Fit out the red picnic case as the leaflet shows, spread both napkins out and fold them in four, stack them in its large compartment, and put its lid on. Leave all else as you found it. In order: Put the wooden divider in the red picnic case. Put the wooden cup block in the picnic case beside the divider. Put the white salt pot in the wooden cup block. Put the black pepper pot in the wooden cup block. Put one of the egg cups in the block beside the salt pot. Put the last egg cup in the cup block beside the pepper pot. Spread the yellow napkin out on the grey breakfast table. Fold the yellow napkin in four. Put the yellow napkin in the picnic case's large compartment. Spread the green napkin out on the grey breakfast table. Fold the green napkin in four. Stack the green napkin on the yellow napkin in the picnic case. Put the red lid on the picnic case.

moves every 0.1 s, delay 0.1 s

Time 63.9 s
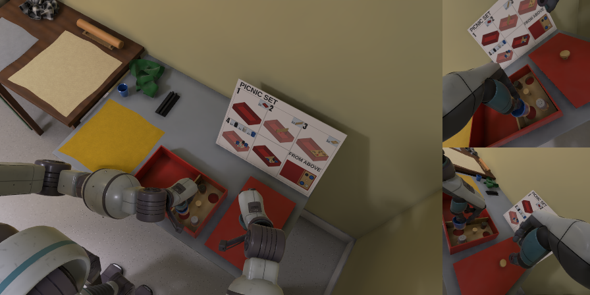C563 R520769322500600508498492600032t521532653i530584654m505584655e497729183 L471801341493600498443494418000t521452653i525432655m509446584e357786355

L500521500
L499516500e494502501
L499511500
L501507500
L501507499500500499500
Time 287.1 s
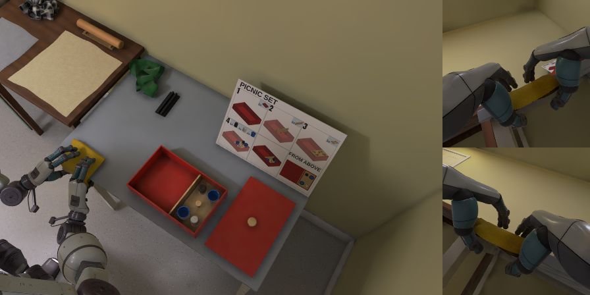C563 R371829381520538590509407537085t521505653i530611654m506611655e416761256 L354827393574538556470593477080t521492653i530392654m506392654e215771390

R500491500t500506500i500494500m500495500 L500492500t500494500i500505500m500505500
R500489499t500506500i500494500e506494500 L500490500i500506500
R499492497t500505500i500494500m500495500 L498493498t500495500i500505500m500505500
R497496495t500504500i500494500m500495500 L496496496t500496500i500505500m500505500
R495498493t500504500i500494500m500495500 L494498493t500496500i500505500m500505500
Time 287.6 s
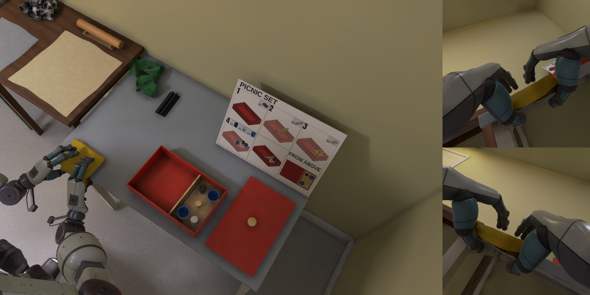C563 R371825381520538590509407537073t522511653i530603654m506605655e418759255 L354824393574538556470593477068t522486653i530398654m506397654e213770391

R494499490t500504500i500495500m500495500 L494499491t500496500i500505500m500505500
R494499489t500504500i500495500m500495500 L494499490t500496500i500505500m500505500
R494498490t500504500i500495500m500495500 L494498491t500496500i500505500m500505500
R494497491t500504500i500496500m500495500 L494498492t500496500i500505500m500505500
R495496492t500504500i500495500m500495500 L495497493t500496500i500505500m500505500
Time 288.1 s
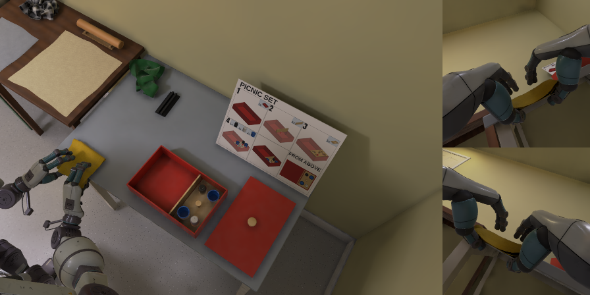C563 R368825376520538590509407537059t522517653i530595654m506598655e418759252 L351824388574538556470593477055t522480653i530406654m506405654e210771390

R496496492t500504500i500496500m500495500 L495495494t500496500i500505500m500505500
R496494493t500504500i500496500m500495500 L496494494t500496500i500505500m500505500
R497494494t500504500i500496500m500495500 L496494496t500496500i500505500m500505500
R498493496t500504500i500496500m500495500 L497494497t500496500i500505500m500505500
R499492497t500504500i500496500m500495500 L498493499t500496500i500505500m500505500
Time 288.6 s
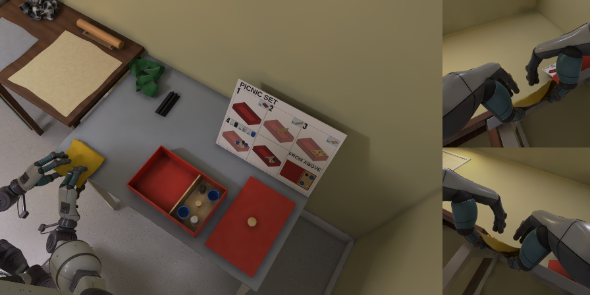C563 R366822372520538590509407537046t522523653i530589654m506590655e418758249 L349821386574538556470593477041t522475653i530414654m506413654e208770389

R499492498t500504500i500496500m500495500 L499493499t500496500i500505500m500505500
R500492499t500504500i500496500m500495500 L499492499t499495500i500505500m500505500
R500492499t500504500i500496500m500495500 L499493499t499495500i500505500m500505500e499497503
R500492499t500505500i500496500m500495500 L499493499t500495500i500505500m500505500e500497503
Rt500505500i500496500m500495500 L499497499t500495500i500505500m500505500
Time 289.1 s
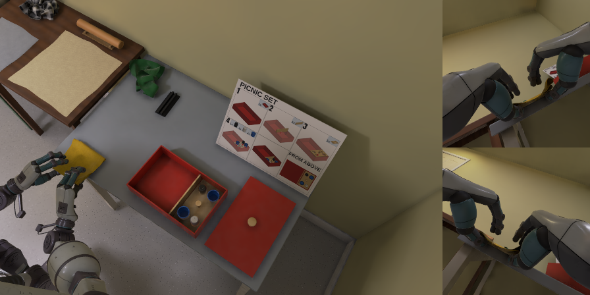C563 R366818372520538590509407537034t522528653i530583654m506582655e420756247 L348817385574538556470593477027t521468653i530421655m506421655e207769390

R499500499t499505500i500496500m500495500 L499501499t500495500i500505500m500505500
R499503499t499505500i500496500m500494500 L499503499t500495500i500505500m500505500
R499504499t500505500i500496500m500494500 L499503499t500495500i500505500m500505500
R500503499t500505500i500496500m500494500 L499503499t500495500i500505500m500505500
R500503498t500505500i500496500m500494500 L499504499t500495500i500505500m500505500
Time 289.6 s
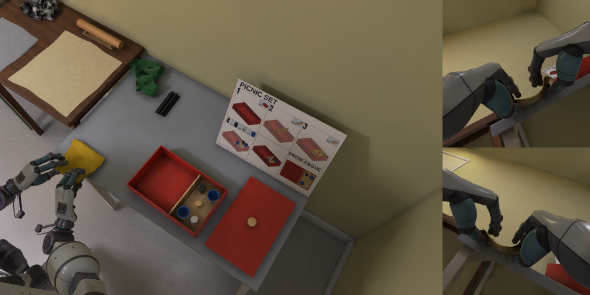C563 R366818371520538590509407537019t521536653i530577654m506574655e419756247 L348818385574538556470593477012t522461653i530429655m506428655e207769390

R500503498t500505500i500496500m500494500 L499503500t500495500i500505500m500505500
R500504499t500505500i500496500m500494500 L499503500t500495500i500506500m500505500
R500503499t500505500i500496500m500494499 L499503499t500494500i500506500m500506500
R500503499t500505500i500496500m500494499 L499503499t500494500i500506499m500506500
R500503499t500505500i500495500m500495500 Lt500493499
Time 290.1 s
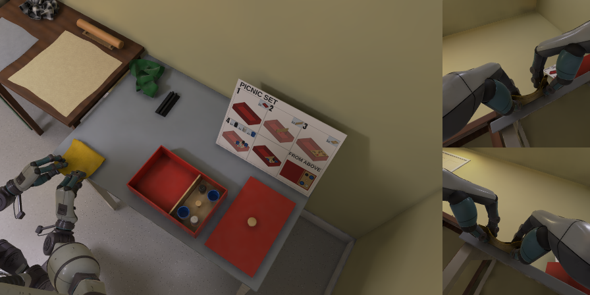C563 R366820370520538590509407537004t522543653i530571654m506565655e419757247 L347819384574538556470593477001t522456654i530435656m506436655e207769389

R500503499t500506500i500495500 L500501500t500490497i500508497m500503498
Rt500506500i500495500 Lt502478493i499515495m501507496
R500499500499500500500t500504499i500494499 L500499500499500500500t503468488i498521491m501510494
R501491501496500502500t500503499i500493499e507492499 L501491501496500502500t504464486i498522490m501511494
R502482503493500505500t501516495i500491497m500494497e513484495 L502482503493499505500m501511494
